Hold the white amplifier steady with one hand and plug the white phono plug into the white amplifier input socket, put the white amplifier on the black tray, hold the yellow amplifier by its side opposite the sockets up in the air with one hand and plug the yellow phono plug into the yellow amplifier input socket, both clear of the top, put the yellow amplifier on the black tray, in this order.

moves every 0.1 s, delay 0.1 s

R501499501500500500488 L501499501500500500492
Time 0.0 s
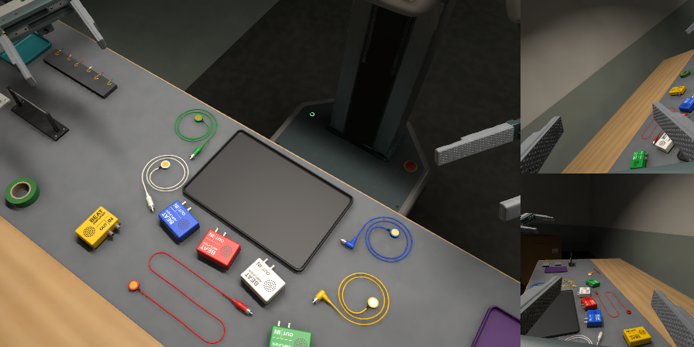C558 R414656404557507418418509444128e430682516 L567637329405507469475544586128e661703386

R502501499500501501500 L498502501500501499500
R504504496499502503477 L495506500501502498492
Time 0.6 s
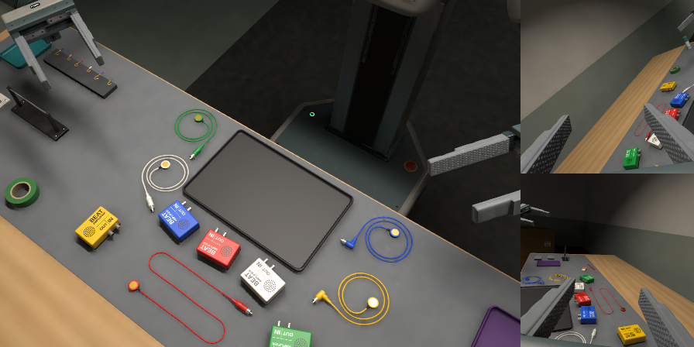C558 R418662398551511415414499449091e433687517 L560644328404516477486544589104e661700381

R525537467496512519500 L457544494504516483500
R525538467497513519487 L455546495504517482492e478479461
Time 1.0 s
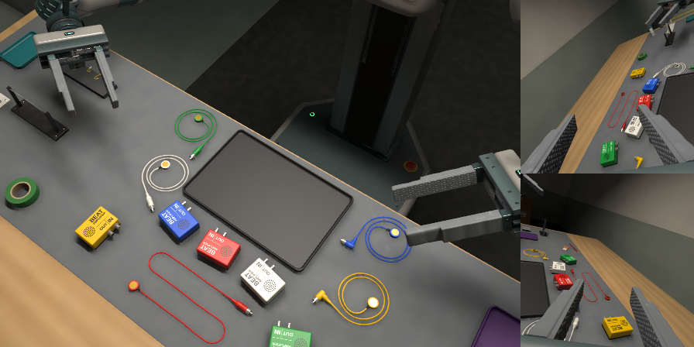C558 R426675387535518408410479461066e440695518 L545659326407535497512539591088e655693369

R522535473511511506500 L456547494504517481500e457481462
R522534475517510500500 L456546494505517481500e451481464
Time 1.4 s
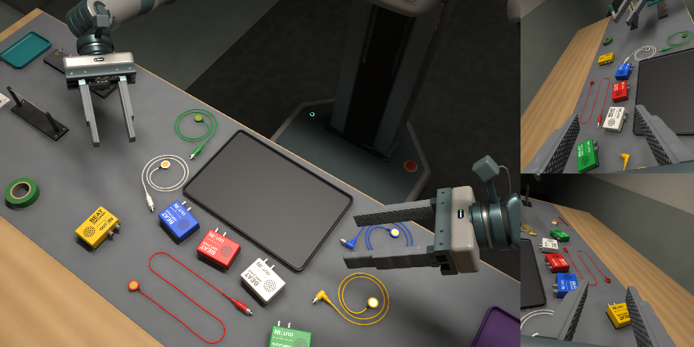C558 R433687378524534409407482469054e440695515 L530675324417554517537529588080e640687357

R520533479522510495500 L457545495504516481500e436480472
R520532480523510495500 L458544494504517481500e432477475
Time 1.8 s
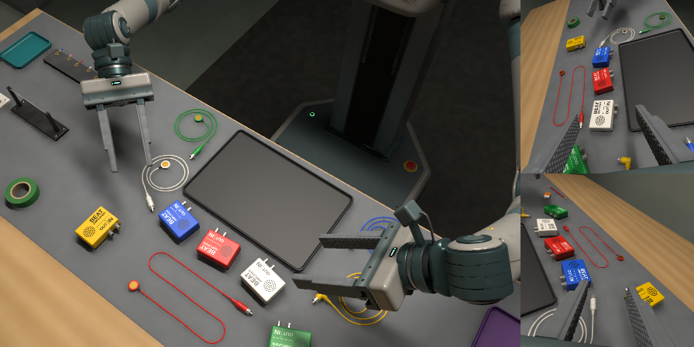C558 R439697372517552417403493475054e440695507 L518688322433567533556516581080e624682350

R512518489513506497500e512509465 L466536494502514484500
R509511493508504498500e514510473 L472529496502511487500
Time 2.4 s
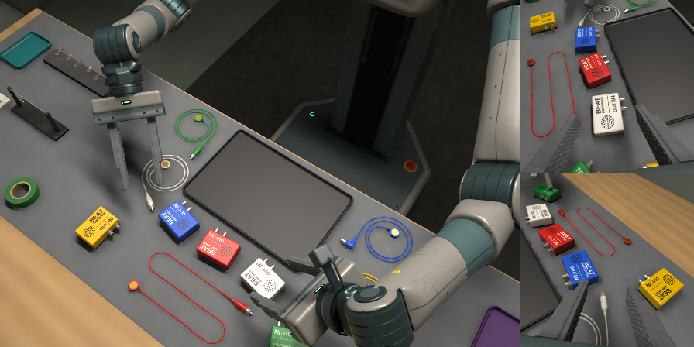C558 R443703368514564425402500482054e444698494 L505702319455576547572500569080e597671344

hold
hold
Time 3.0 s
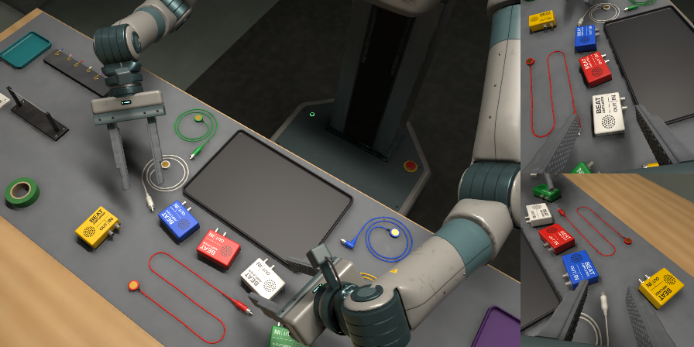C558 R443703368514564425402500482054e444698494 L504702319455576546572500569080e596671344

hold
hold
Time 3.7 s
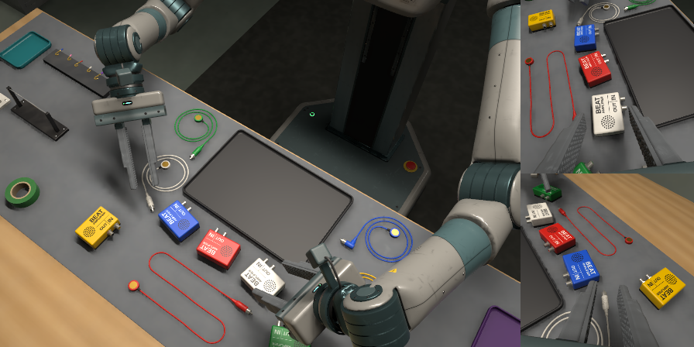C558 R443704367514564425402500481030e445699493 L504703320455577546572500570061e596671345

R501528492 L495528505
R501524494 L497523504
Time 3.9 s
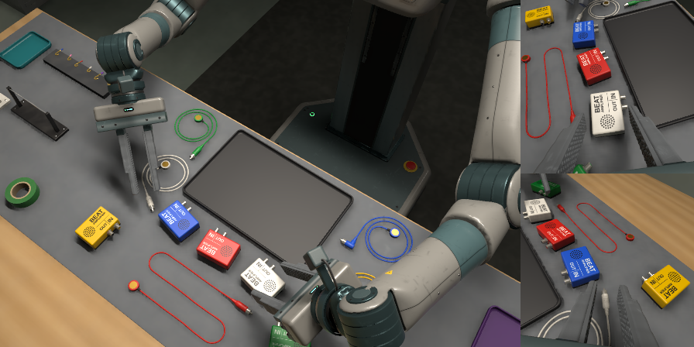C558 R443709366515564425402500481030e448701492 L503709321455576546572500569061e595674346

R501516497 L499516503500500499500
R501508500
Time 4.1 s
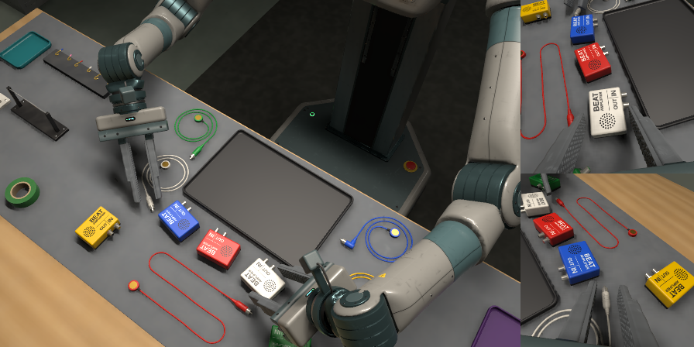C558 R443713365515564425402501480030e449702492 L502712321455576546572500569061e595675347

hold
hold
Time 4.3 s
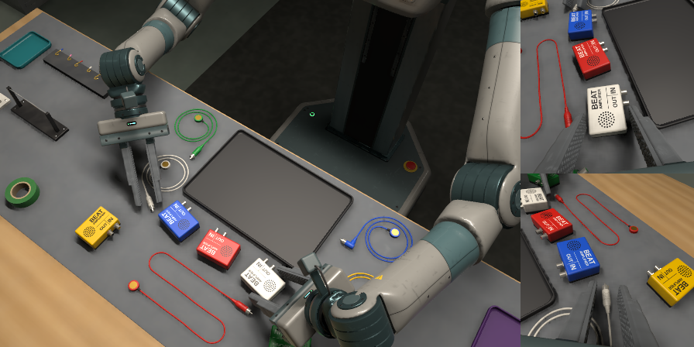C558 R443715364515564425402500480030e450703492 L502714321456577547572499569061e595675347

hold
R501500500 L501499500
R501500500499500500470 L501499500500500500460
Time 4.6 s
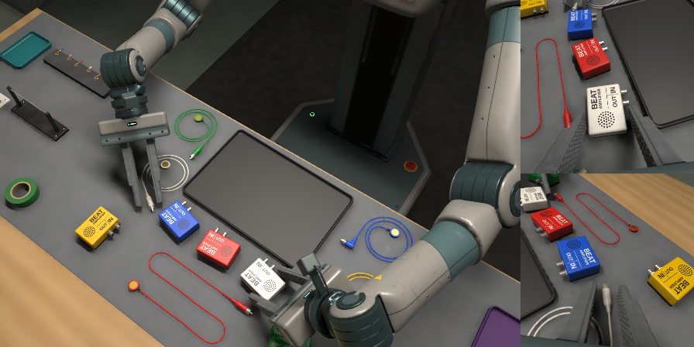C558 R443715364515564425402500481030e450703493 L502714321456577547572499569061e595675347

L500499500500500500460
L500499501500500500460
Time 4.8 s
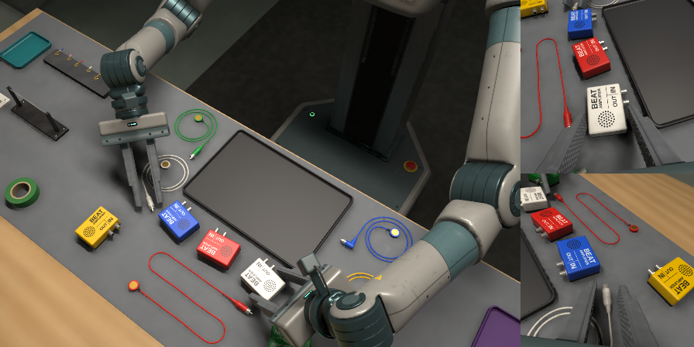C558 R443715364515564425402500481025e450703493 L502714321456577546572499569049e595675347

L500499501500500501490
L501499501500500501490
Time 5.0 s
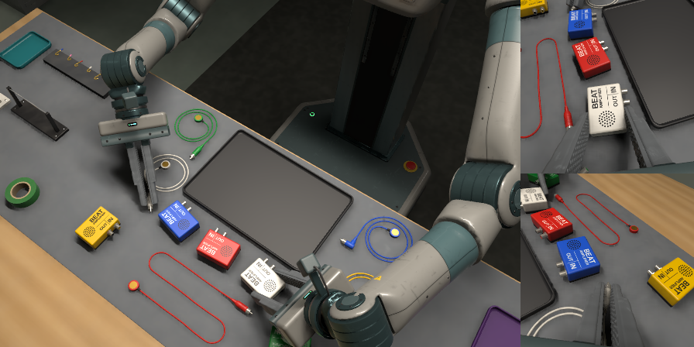C558 R443715364515564424402500481010e450703493 L502714321456577547572499569049e594675347

L501499501500500500490
hold
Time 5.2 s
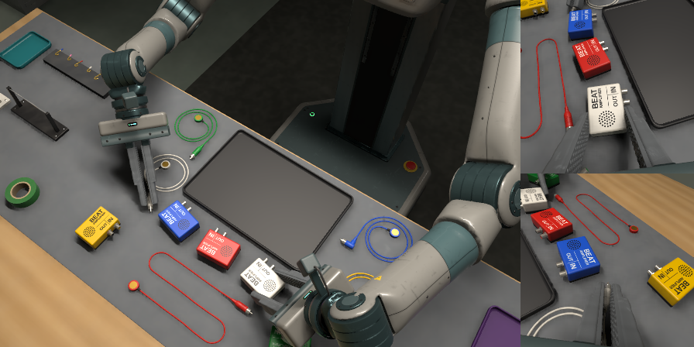C558 R443715364515564424402500481010e450703493 L502714321456576547572500569049e595675347

hold
hold
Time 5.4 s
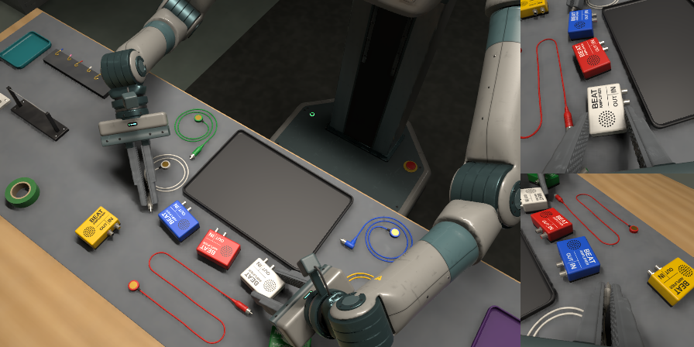C558 R443715364515564424402500481010e450703493 L502714321456577547572499569049e595675347

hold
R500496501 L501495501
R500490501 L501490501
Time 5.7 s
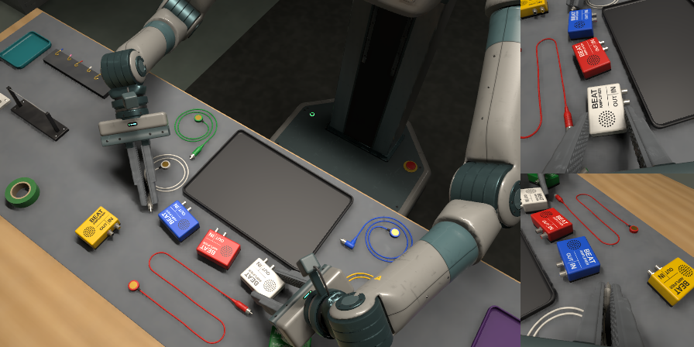C558 R443715364515564424402500481010e450703493 L502714321456577547572499569049e595675347

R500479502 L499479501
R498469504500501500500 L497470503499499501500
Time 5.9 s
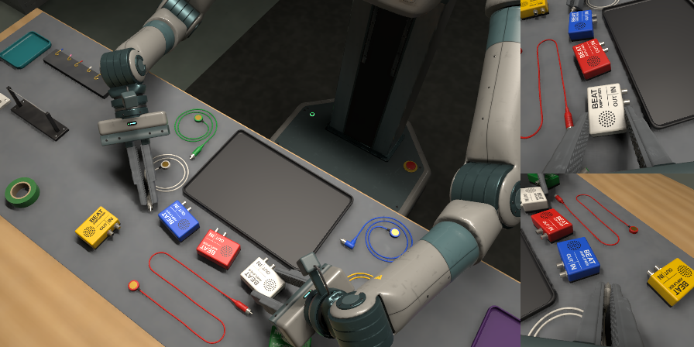C558 R443713364515564425402500481010e449703492 L502712321456577547572499569049e595674346

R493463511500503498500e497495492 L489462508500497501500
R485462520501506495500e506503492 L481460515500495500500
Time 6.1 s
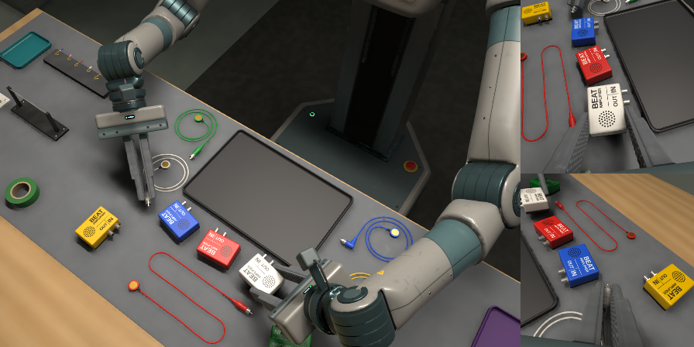C558 R443709365515564424402500481010e449702492 L502708322455577546572500570049e595673346

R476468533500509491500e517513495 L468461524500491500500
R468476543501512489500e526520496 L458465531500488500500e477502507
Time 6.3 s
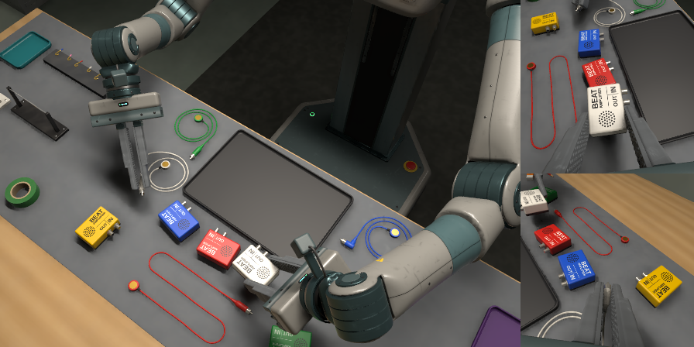C558 R440702368514564424401503485011e449702491 L498701324454577544569500572049e594672345

R462490551501513487500e526521505 L450471536500486501500e472507511
R461501553501514487500 L446477539501485501500
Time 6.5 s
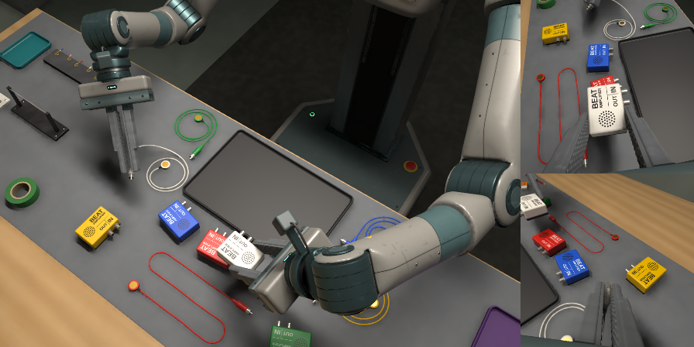C558 R435699375513563423401510491010e452705491 L491696329451577541564500577049e591672346

R464510548501513488500 L443485541501484501500
R471513540501511490500 L442491542501484500500
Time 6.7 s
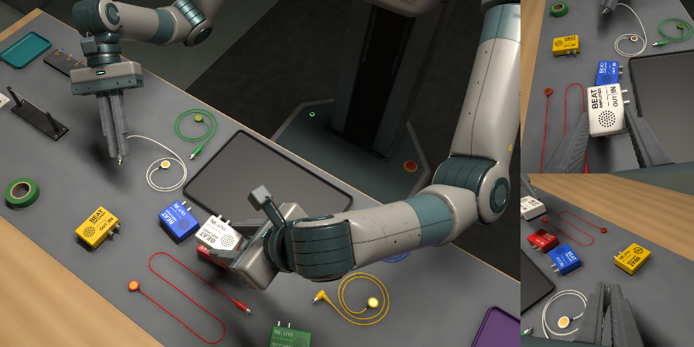C558 R428699384512562422402518499010e456708493 L482693335448577537557500582049e587673348

R480511527501508493500 L441495542500484500500e462509522
R488508517500505496500 L441497541500484501500e460509524
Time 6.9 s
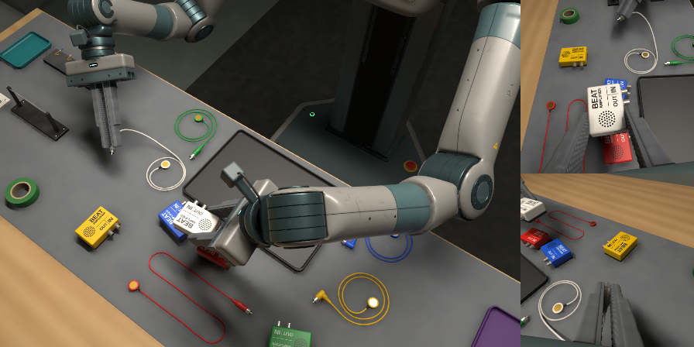C558 R423701391511562422403524505010e457709498 L472692342445577532549499587049e581675351

L442499541500483501500e459509527
L443502541500483501500e460507528
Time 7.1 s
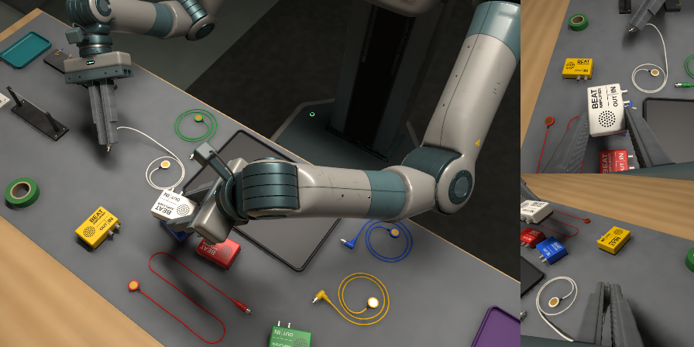C558 R421703393510561422404526508010e458710500 L462691349442577527541499591049e575676355

L444507541500484501500e460507531
L445514539500484501500e461508534
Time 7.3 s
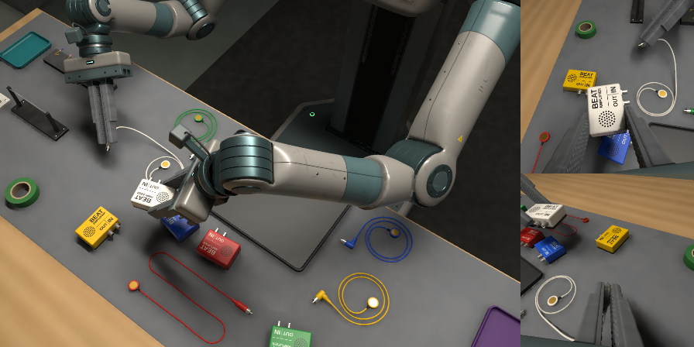C558 R421703393510561422404526508010e458710501 L450692357439577520529499596049e565678362

L448522537500485501500e463510536
L453528534500486501500
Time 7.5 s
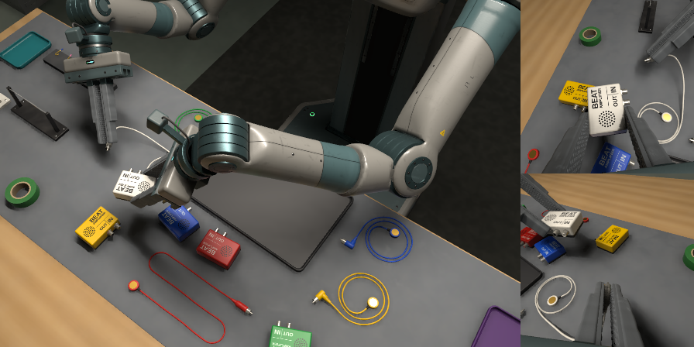C558 R421703394510561422404526508010e458710501 L442695362438577516523499597049e562679365

L463534528499489501500
R502500499 L473537521499491500500
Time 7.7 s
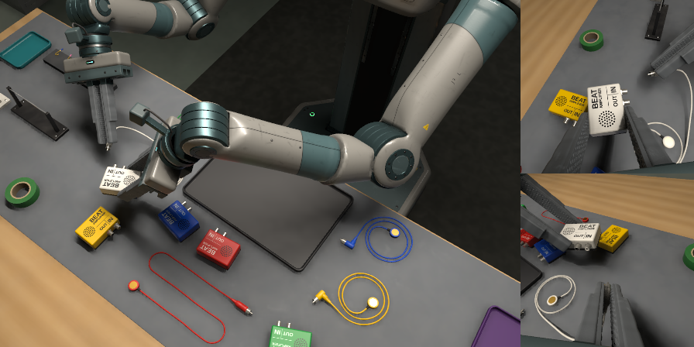C558 R421703394510561422404526508010e458710501 L434699368437577511515499599049e556680370

R502504497 L485537512
R501510494 L493533505500497500500
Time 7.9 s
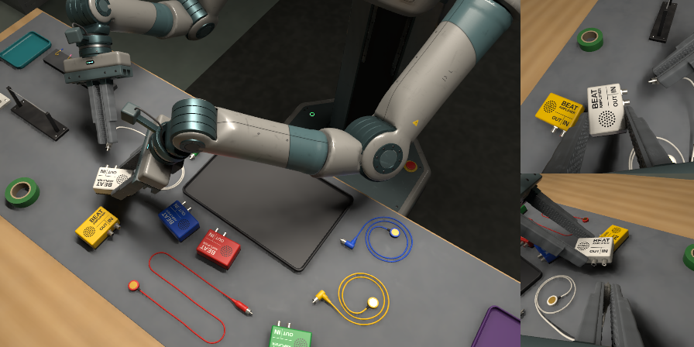C558 R421703393510561422404526508010e458710501 L430706371437577507510499599049e553682375

R501517491 L499525502
R500521488 L501516501
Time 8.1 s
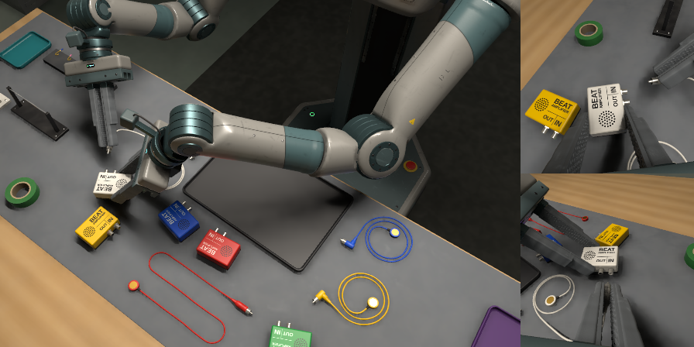C558 R421705392510561422404526508010e459711500 L428711372437577506509499600049e552684378

R500520488
R500516489 L502502500
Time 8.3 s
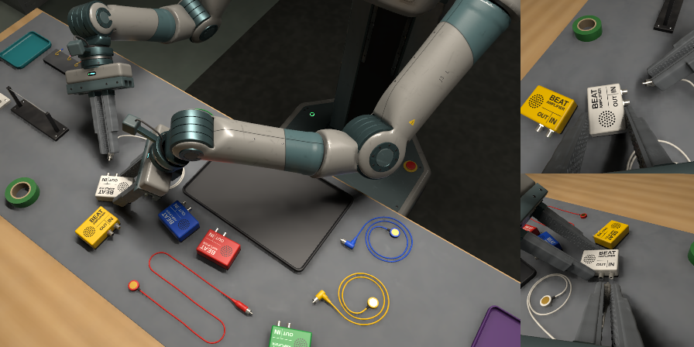C558 R421710390510561422404526508010e461712499 L428714372436577506509499600049e553686379

R500510492
R501505495
